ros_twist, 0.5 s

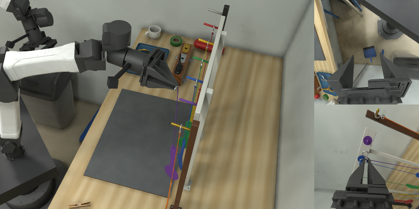R 481 -635 495, 57 -82 -6, -23 -9 -97, 9. L 278 34 111, -1 -38 -92, -62 73 -30, 75. Camera 136 -1046 1080, 37 51 -78, 84 -54 4

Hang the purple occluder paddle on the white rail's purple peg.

right_twist: {linear: {x: -0.034, y: -0.052, z: -0.008}, angular: {x: -0.19, y: 0.40, z: 0.00}}
right_gripper: {position: 0.000}
left_twist: {linear: {x: 0.000, y: 0.000, z: 0.000}, angular: {x: 0.00, y: 0.00, z: 0.00}}
left_gripper: {position: 0.075}
